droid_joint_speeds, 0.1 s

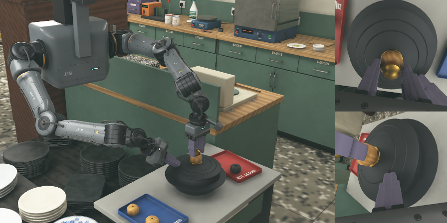R joints 49 5 -38 60 -58 -21 -103, 635 98 125, 28 72 -63, 50 -67 -55, 0. L joints 97 4 -125 36 -74 31 -48, 664 179 165, -1 1 -100, 13 -99 -1, 39. Torso joints 407. Base. Camera 1699 -789 921, -72 57 -39, 62 79 1

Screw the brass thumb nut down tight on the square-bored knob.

[-0.01, -0.01, -0.01, -0.03, 0.02, 0.01, -0.03, 0.99, -0.03, 0.00, 0.06, -0.01, -0.02, -0.09, 2.05, 0.58, 0.011, 0.000, 0.000, 0.00]
